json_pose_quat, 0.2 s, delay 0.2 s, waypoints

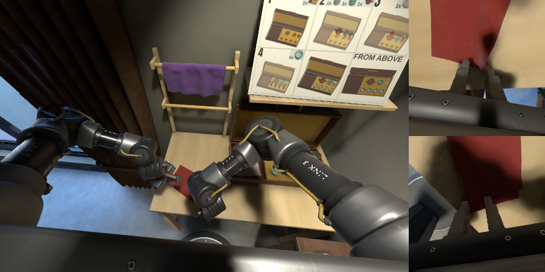R 307 3 48, 25 4 -97, 88 -43 21, 26. L 403 195 47, 19 -9 -98, -88 43 -21, 26. Base. Head 5 52. Camera 125 6 758, 62 5 -78, 8 -100 0
{"right": {"position": [0.307, 0.003, 0.048], "rotation": [0.052, 0.838, 0.530, 0.117], "gripper": 0.026}, "left": {"position": [0.403, 0.195, 0.047], "rotation": [0.056, -0.526, 0.844, -0.088], "gripper": 0.026}, "base": [0.000, 0.000, 0.000], "head": [0.079, 0.899]}

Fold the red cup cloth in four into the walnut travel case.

{"right": {"position": [0.307, 0.003, 0.052], "rotation": [0.057, 0.838, 0.530, 0.119]}, "left": {"position": [0.402, 0.196, 0.052], "rotation": [0.057, -0.525, 0.844, -0.092]}, "head": [0.065, 0.887]}
